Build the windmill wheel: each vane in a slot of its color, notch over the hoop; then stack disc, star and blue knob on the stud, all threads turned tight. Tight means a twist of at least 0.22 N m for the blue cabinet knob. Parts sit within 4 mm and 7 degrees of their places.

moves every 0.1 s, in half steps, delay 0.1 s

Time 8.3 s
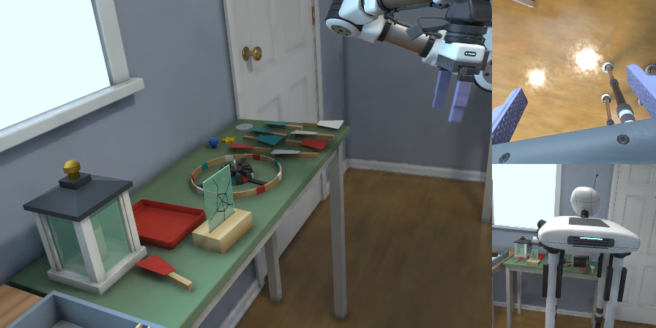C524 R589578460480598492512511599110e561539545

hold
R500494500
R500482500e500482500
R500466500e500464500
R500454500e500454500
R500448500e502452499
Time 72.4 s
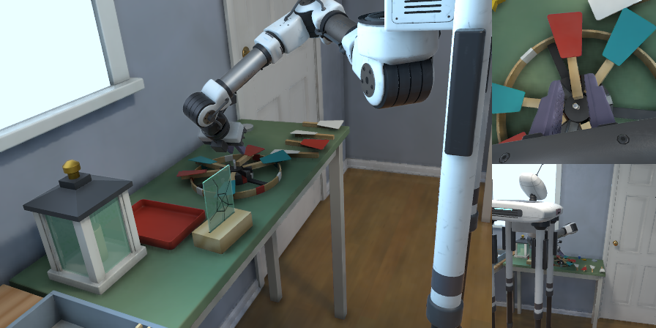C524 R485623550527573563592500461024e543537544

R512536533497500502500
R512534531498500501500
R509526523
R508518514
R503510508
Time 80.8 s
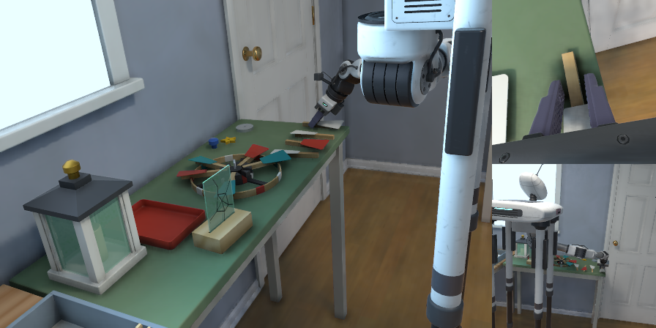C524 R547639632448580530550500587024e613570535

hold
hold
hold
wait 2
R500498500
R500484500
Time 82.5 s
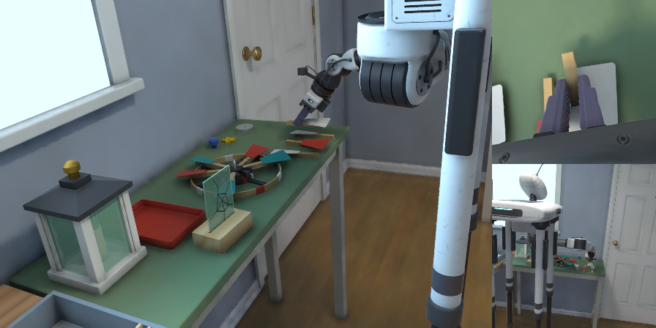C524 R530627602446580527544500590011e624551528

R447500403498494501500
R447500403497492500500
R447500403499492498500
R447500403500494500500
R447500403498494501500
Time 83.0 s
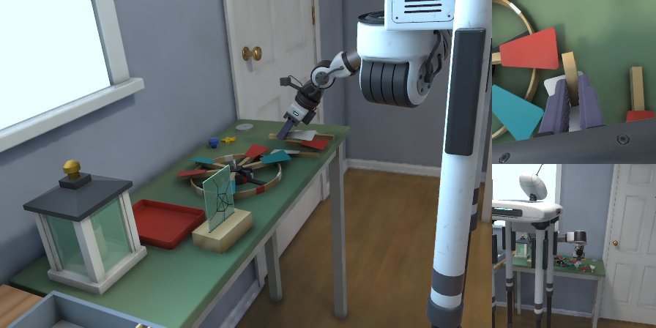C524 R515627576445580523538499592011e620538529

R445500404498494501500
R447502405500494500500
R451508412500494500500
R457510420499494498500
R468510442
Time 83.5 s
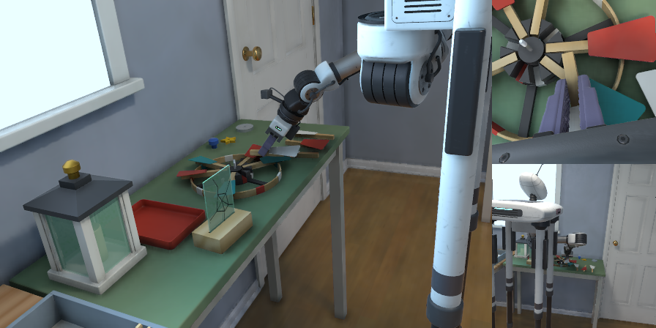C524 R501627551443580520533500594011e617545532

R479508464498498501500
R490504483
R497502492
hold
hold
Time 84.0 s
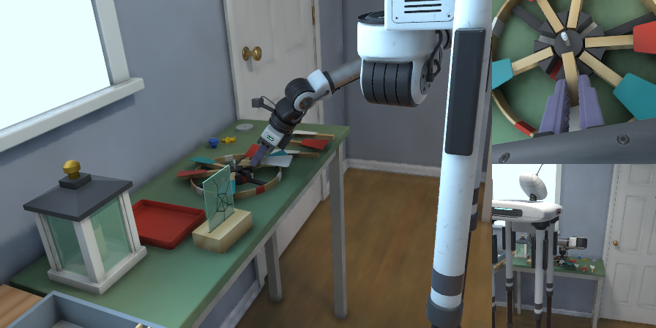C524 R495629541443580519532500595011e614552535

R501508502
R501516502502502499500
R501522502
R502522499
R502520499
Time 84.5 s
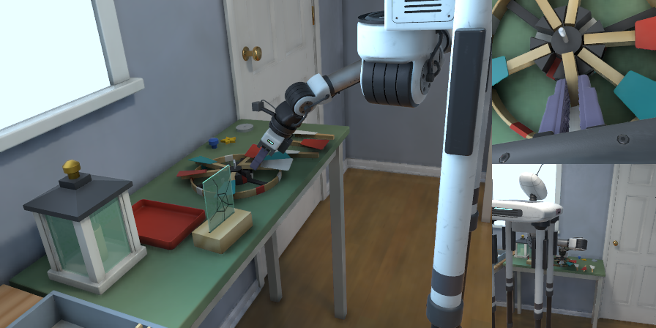C524 R496632542443580520532500595011e614556535

R500516500e497506502
Re497500502
R500502500
hold
hold
R500490500
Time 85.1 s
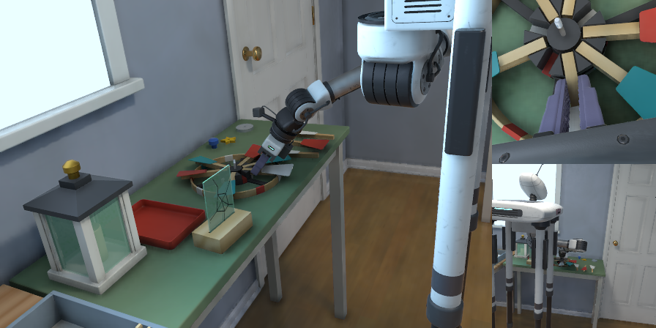C524 R496635541443580520533500595011e614558535

R500478500
R500474500
R500476500
R500484500
hold
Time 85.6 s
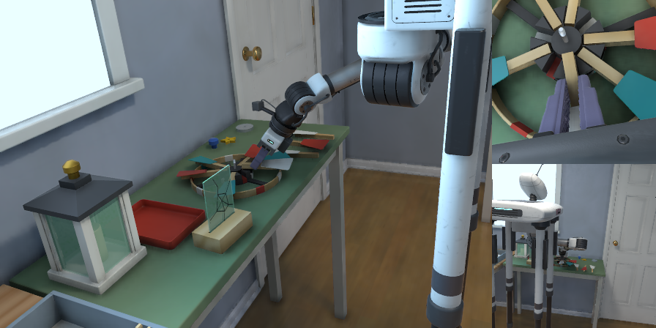C524 R496630541444580520533500595011e614554535

hold
hold
R500506500503500508500
R500514500505500514500
R500518500505502511500
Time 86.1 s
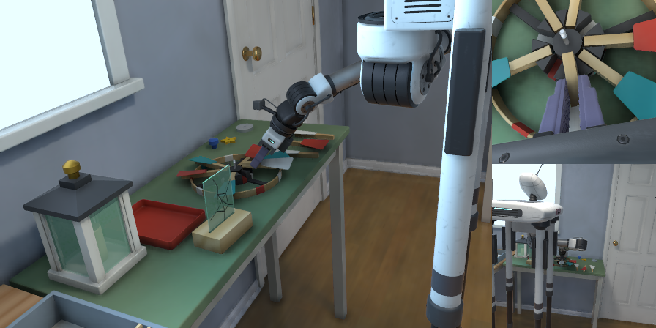C524 R496631541441578521532500595011e615555534

R500518500
R500518500500500500500
R500516500
R500510500
hold
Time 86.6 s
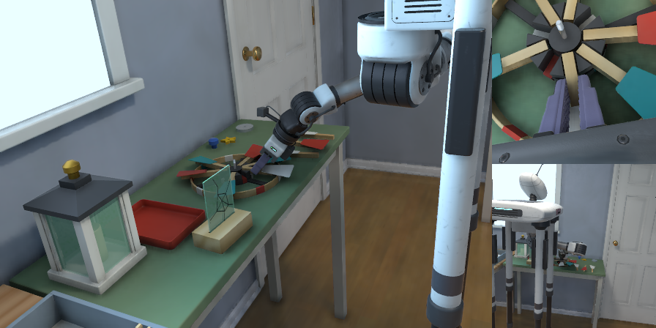C524 R496635541439576522533499594011e618563532

hold
hold
R500504500500500503513
hold
hold
hold
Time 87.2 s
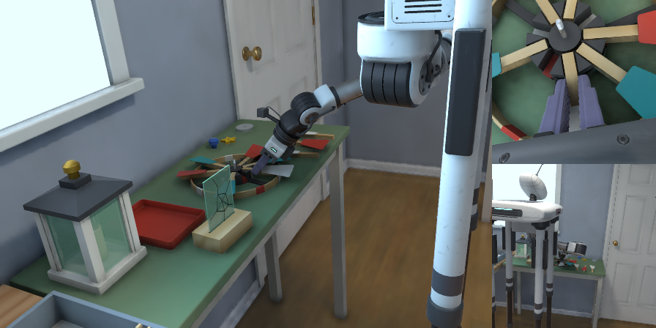C524 R496635541438576522533499595011e618563532

hold
hold
R503498500
R508488497e503482498
R515478497
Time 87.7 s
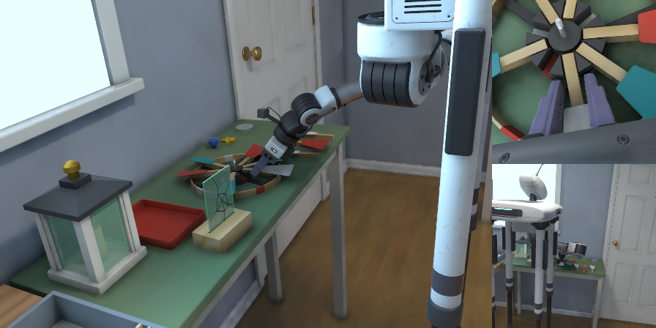C524 R496635541438575522533499595024e618564532

R527466510499502498500
R540460528499504498500
R549468551499508498500
R554482572498512497500e518428477
R558492584496512495500
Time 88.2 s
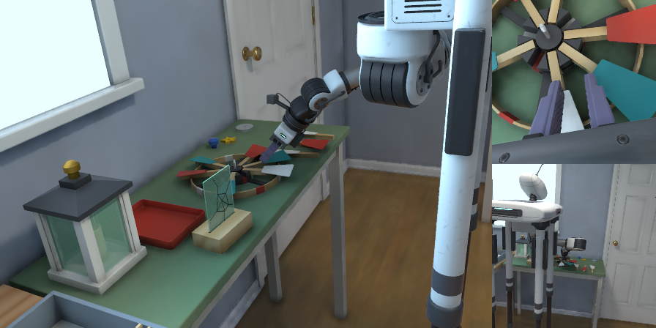C524 R504627547440576524536500593024e624550527

R559496586498512494500
R558498584499514496500
R560500583498514497500
R561502584496514495500e501478492
R558502584496514495500e510500493
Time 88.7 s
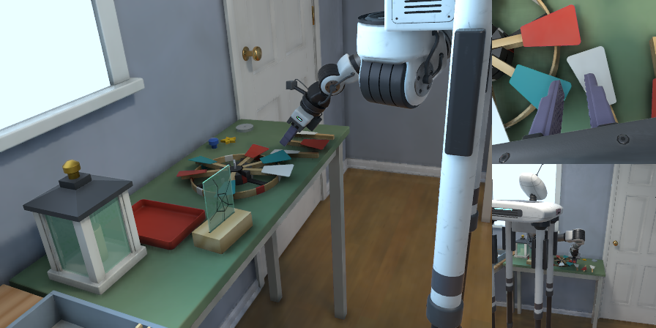C524 R521626569446579529547500588024e625534523

R554506575498512497500e509512496
R546510563498508497500e503510500
R534512547499506498500e501510502
R521508532e501510502
R511504515502502499500e501508502
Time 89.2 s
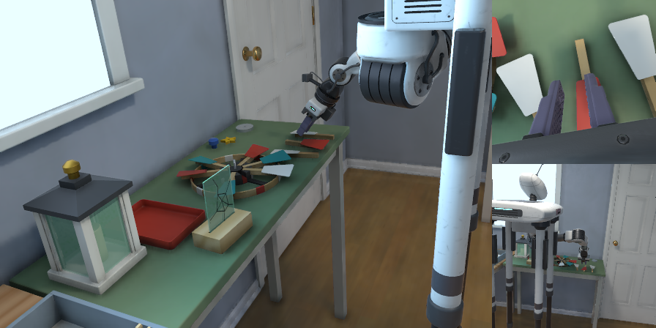C524 R534628588451581531555501584024e626536523

hold
hold
hold
R495508504
R490516507
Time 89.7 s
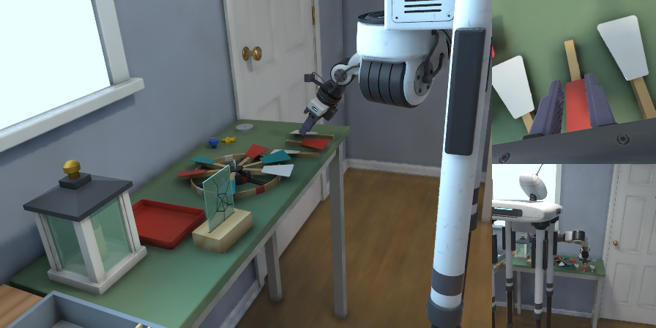C524 R535628590452582532556500583024e626537523

R483526510499500498500
R479534512
R479534512
R481530511
R487522509
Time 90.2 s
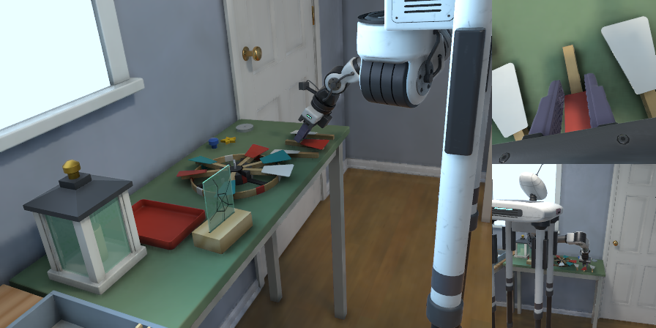C524 R531635593452582532556500583024e622542528

R492516506
R495508504
hold
hold
hold
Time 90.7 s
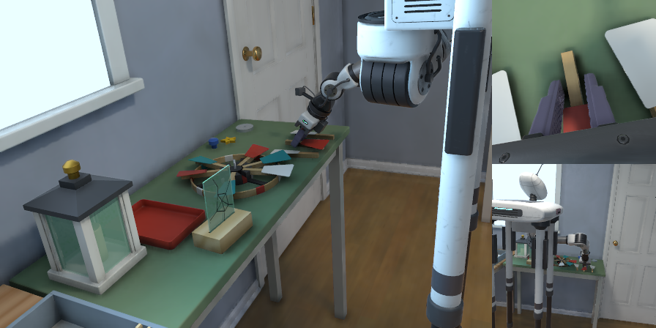C524 R529639594452582532556500583024e620545530

R500500500499500498476
hold
hold
hold
hold
hold
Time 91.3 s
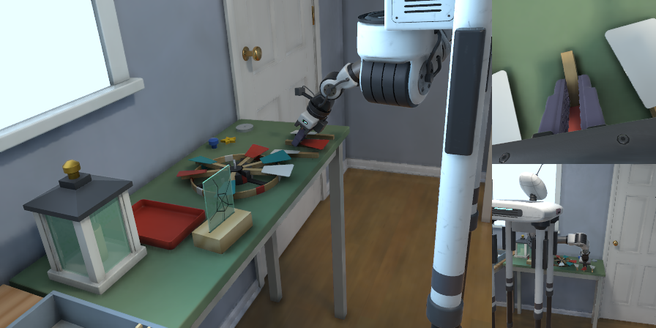C524 R529639594453583531556500583012e619544531

R500492500
R500478500
R496464491500502500500
R484452474500504500500
R469454453500508500500
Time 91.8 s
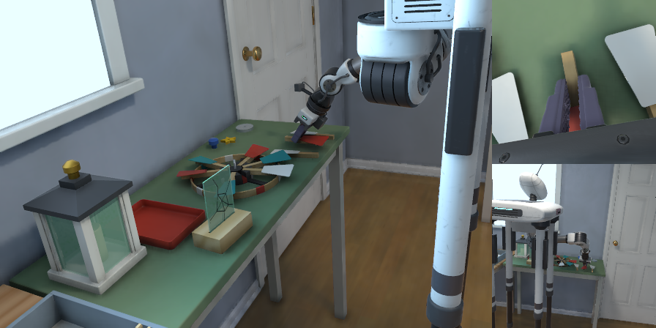C524 R528635593453582532556500583011e620541530

R455468431500512500500e493474497
R448484417500516500500
R446494415498518501500
R446496415498520501500
R445498417499520498500e475544528
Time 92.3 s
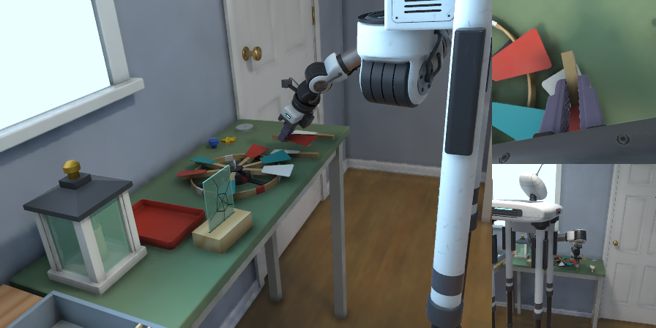C524 R516627575457582537566500575011e619539530

R445500417499518498500e456540534
R446502415500518500500e448542537
R448502414500520500500e436542541
R446502415500520500500e418542544
R450506420499516498500e408542539
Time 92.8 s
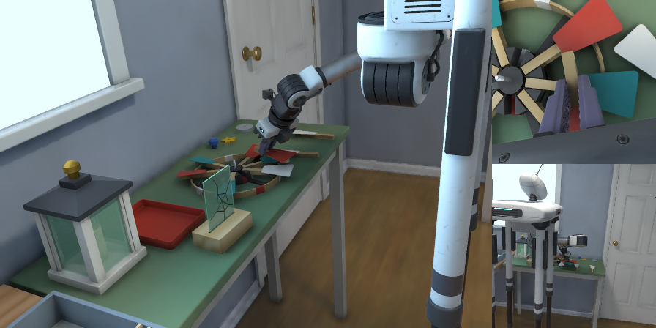C524 R502627552464582544578500562011e607551539

R455510427499514498500
R462510441500510500500
R475510459500508500500
R486508478
R494504492
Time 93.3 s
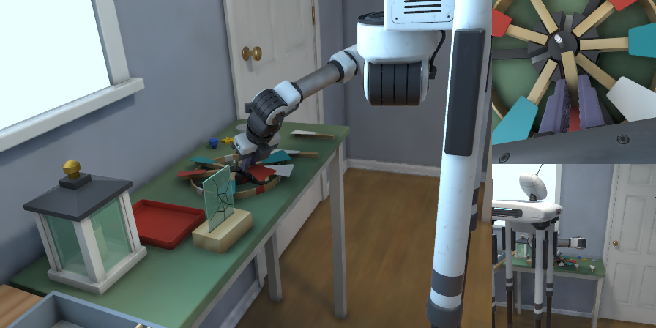C524 R490629535470582548585500552011e586561547

hold
hold
R500508500
R500516500
R500518500
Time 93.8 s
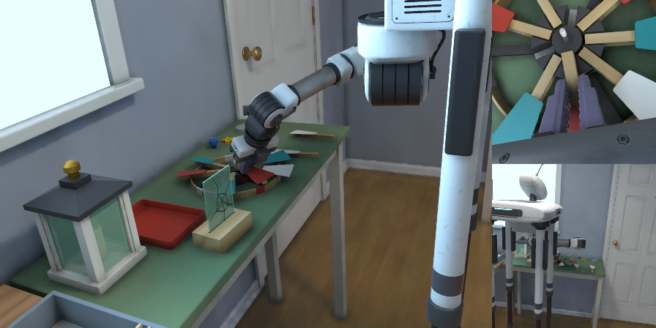C524 R489630534470582548586500552011e585562547

R500518500
R500518500e492506499
R500514500e496500501
R500508500
hold
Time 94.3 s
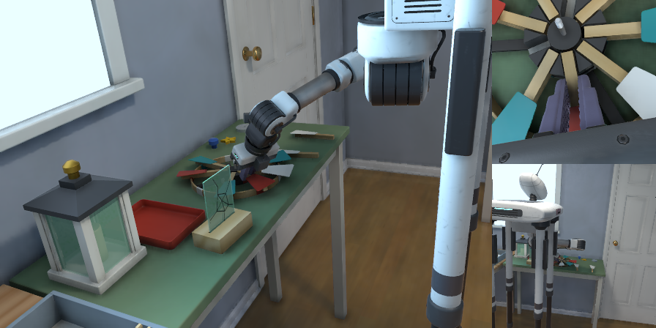C524 R489635534470582548585500552011e584564547

hold
hold
R501500502500502500513
hold
R500500500
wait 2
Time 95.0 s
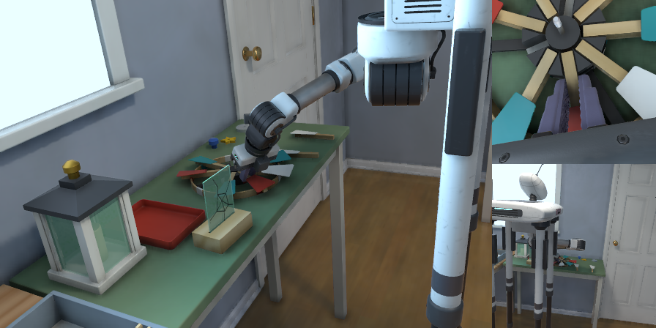C524 R489635534471582548586500551020e584564547

hold
R500492497
R504480492
R516468496500496500500
R535458507499490498500
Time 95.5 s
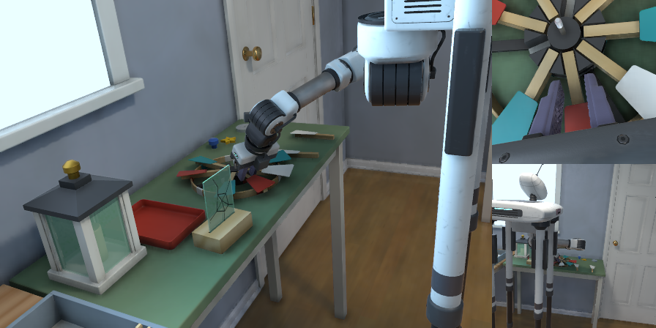C524 R490633533471582549586500551024e584564547

R552462527496482498500
R566476546495474496500
R571488557494468495500
R570494560493464493500e602420436
R572496559493464493500e579418435
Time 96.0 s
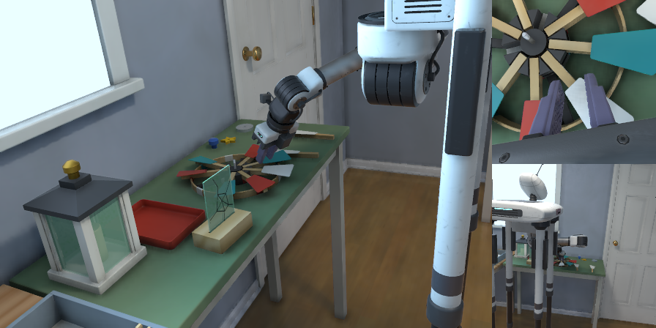C524 R504626542465585540575500567024e609549538

R571496557494466495500e556420440
R572498559495466494500e546444447
R572498562497464492500e542472455
R569502559496466495500e531490465
R566506554496470495500e528504475
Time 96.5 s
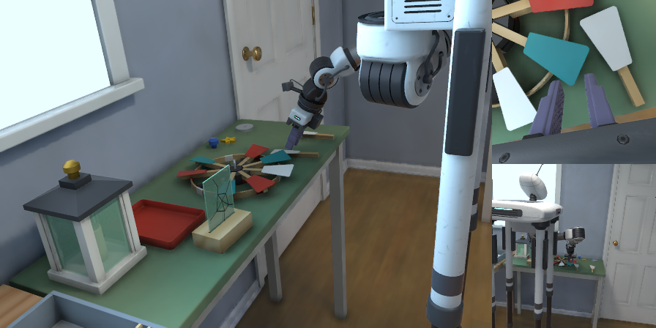C524 R524625558461589522549500587024e625532522

R556510543498476494500
R539510531499484496500
R520506518500490497500
R507502507
hold
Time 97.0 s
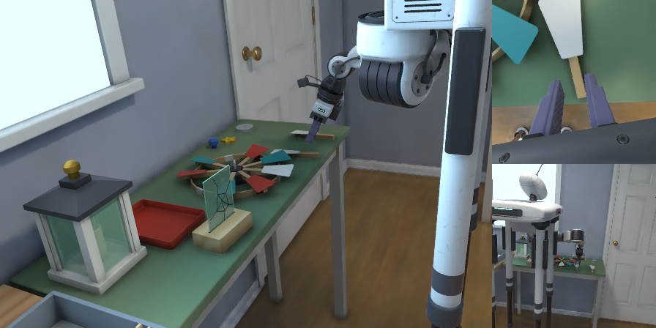C524 R537627568461591513532500595024e630535518

hold
R496510501
R492520503
R488532504
R485540503
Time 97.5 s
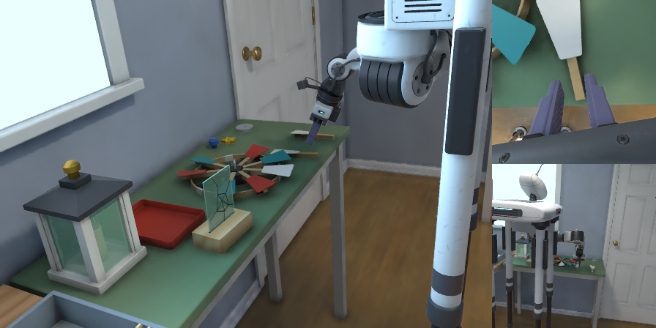C524 R537629568461591513531500595024e630537519

R484540504
R486534505499498498500
R490526503
R491520501500500500500
hold
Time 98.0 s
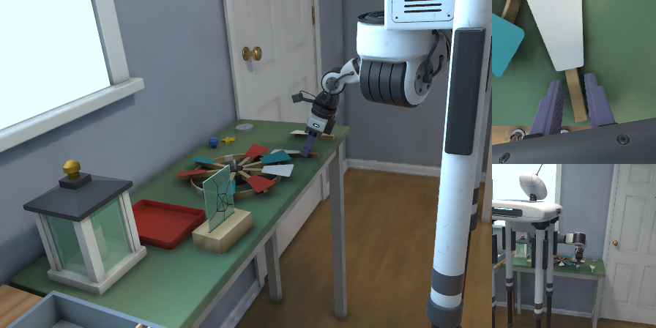C524 R533639569462592512530500595024e626542525

hold
R500500500
hold
R500500500500500500476
hold
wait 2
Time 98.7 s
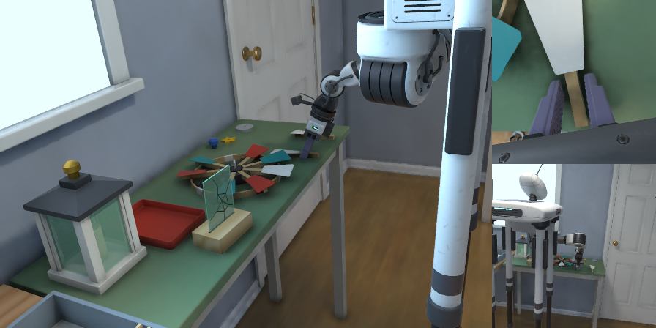C524 R532640570462591512531500595022e625543525

hold
hold
R500498500
R504486502
R505470504500498500500
R493454497500494500500
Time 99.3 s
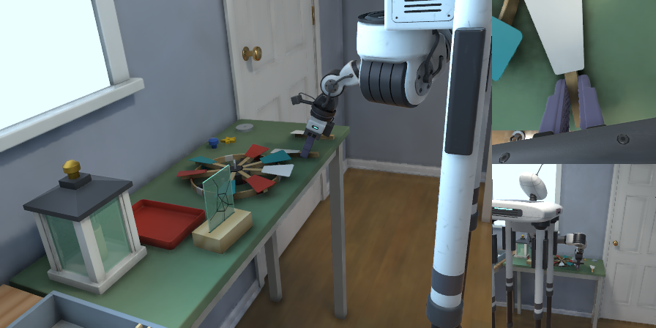C524 R533639570462591512531500595011e625542525

R476444488500486500500
R449448467500476500500
R426458452500468500500
R414466446500466500500
R411470446498464501500
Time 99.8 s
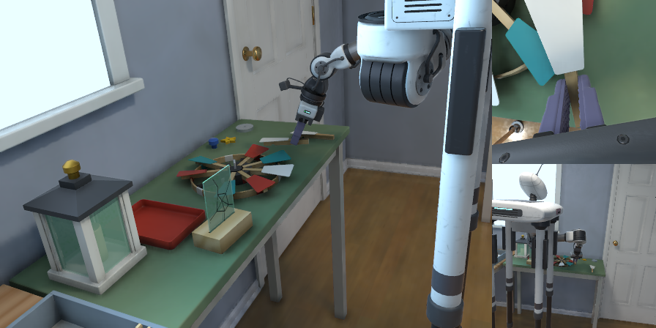C524 R523626564460592506514500599011e622537527

R409474449498464501500
R409476452500464500500
R406480455500464500500
R404484456500464503500
R407488456500464503500
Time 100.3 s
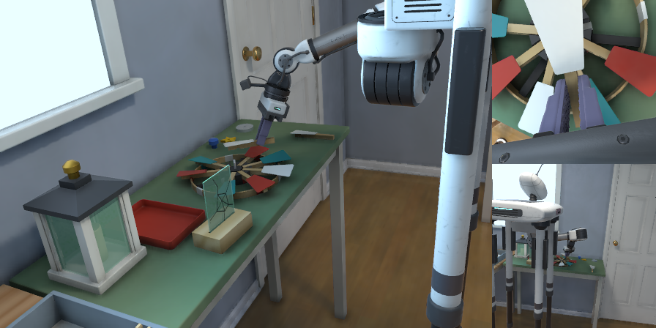C524 R498619550461592492480500598011e605538538

R411494458501466502500
R420506461500466500500
R433522465500464500500
R451542469500466500500
R468554476501472502500
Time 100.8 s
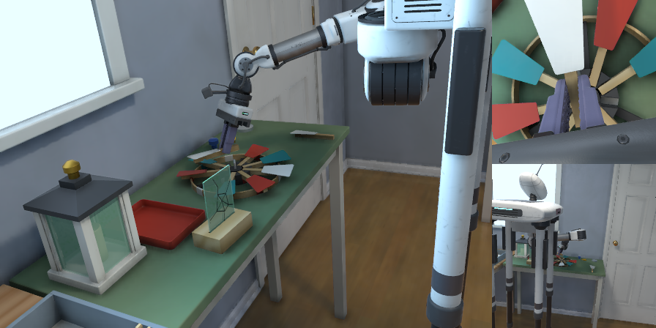C524 R475619539465591479449500586011e583544547

R482548486501480502500
R491534491500486500500
R498518497500492500500
hold
hold
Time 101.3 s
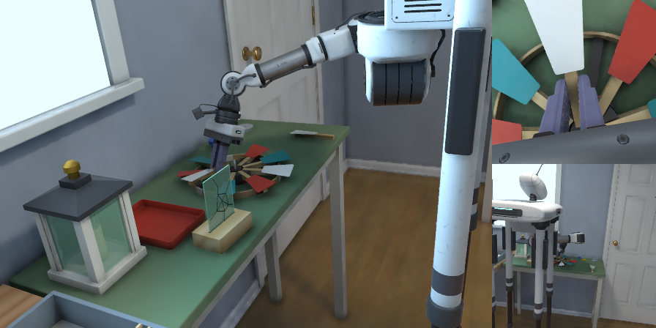C524 R470630535470591473434500575011e575553549

R500498500
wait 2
R502508499
R502518496
R500522497
R500520500
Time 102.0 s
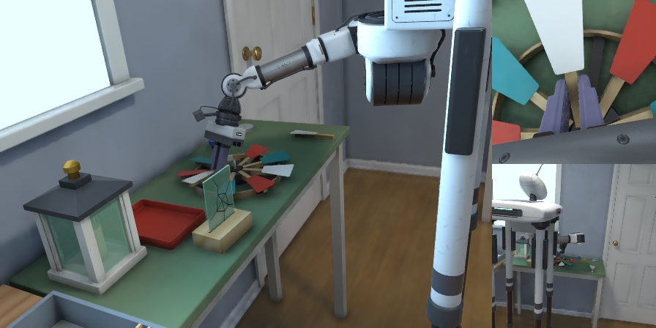C524 R470632535469591473434500575011e575554549

R500518500
R500516500
R500510500
hold
hold
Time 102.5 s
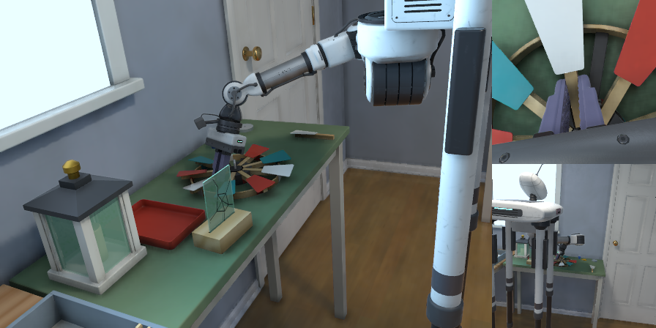C524 R470636535469591473434500575011e574556549

R500502500500500500513
hold
hold
hold
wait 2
R501492502
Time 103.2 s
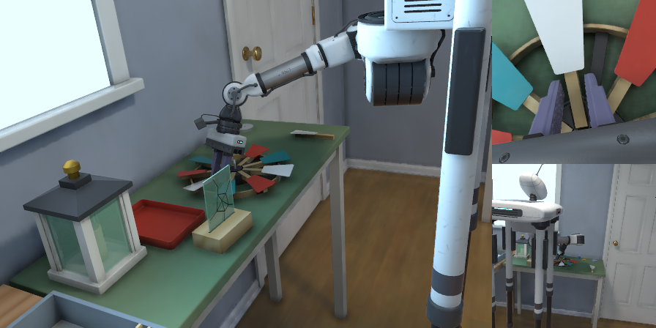C524 R470636535469591473434500575024e574556549

R505480504
R514464512500502500500
R525450521500506500500
R542448534500514500500
R562458549500522500500
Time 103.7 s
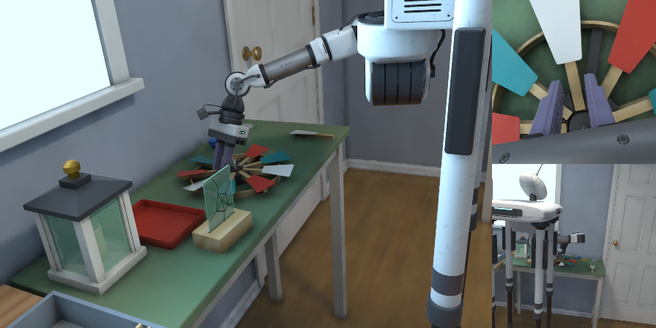C524 R473629538469591474436500577024e579552548

R574474558498530501500
R577488563498534501500
R577498563499534498500
R577502563499534498500
R577502563500536500500
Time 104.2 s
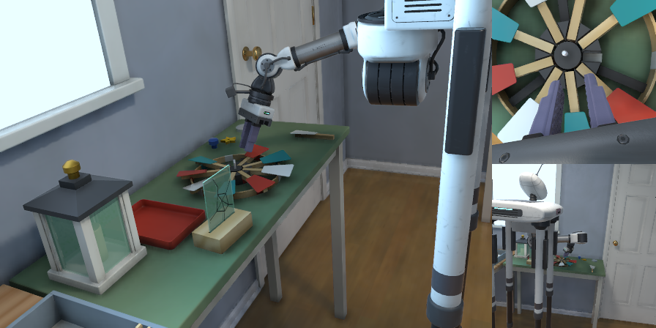C524 R492623553463591483459500591024e599546542

R580502563500536500500
R580504563500534500500
R578504564500534500500
R577504563500536497500
R579504561500536497500
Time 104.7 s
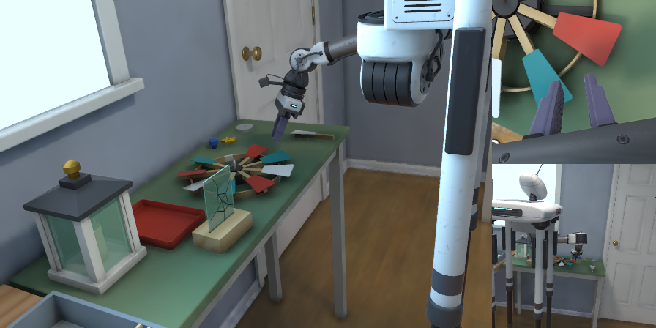C524 R514623570459591496491500600024e616544533

R580502563500534500500
R580504563500534500500
R580506563500534500500
R581506565500534500500
R578508560500532500500
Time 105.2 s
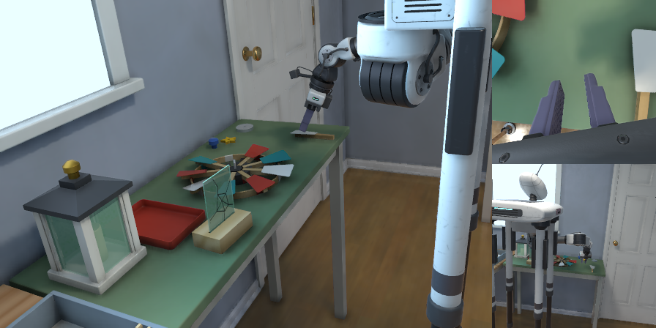C524 R536624587460591509524500597024e625543526

R571510555502528499500
R556510543502522499500
R539510531500514500500
R523506518500506500500
hold
